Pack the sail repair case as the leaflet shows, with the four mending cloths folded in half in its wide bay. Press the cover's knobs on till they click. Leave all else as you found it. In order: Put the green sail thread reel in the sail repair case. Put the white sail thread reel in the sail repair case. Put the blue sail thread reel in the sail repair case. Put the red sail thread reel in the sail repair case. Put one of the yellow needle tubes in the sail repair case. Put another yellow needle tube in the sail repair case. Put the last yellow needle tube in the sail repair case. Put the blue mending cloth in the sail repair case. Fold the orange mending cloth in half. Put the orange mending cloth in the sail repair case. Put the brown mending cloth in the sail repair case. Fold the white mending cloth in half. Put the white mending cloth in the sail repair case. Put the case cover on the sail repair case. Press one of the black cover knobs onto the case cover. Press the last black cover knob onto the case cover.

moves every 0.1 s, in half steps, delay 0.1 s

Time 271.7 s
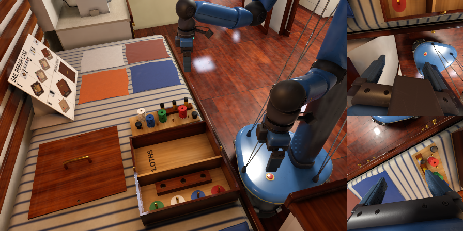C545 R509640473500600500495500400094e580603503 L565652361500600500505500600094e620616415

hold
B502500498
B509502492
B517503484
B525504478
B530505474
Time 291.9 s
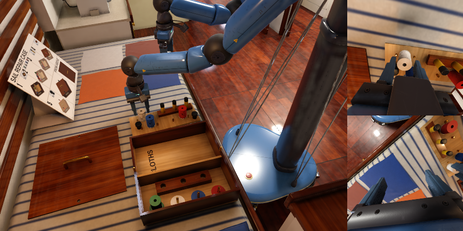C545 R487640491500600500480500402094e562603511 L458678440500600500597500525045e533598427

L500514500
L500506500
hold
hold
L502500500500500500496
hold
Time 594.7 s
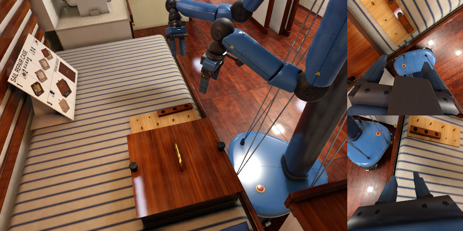C545 R499654515507585448418474448040e570605519 L528645442486599509551500586089e600616398

hold
hold
hold
hold
hold
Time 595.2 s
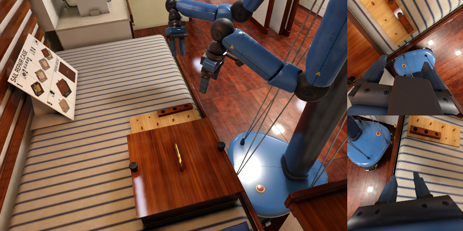C545 R499654515507585448418474448040e570605519 L528645442486599509551500586089e600616398

hold
hold
hold
hold
hold
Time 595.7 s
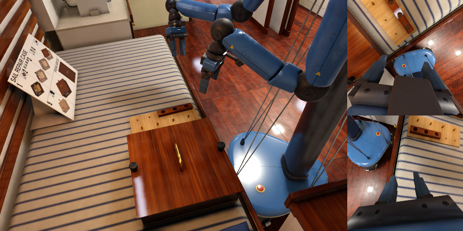C545 R499654515507585448418474448040e570605519 L528645442486599509551500586089e600616398

done
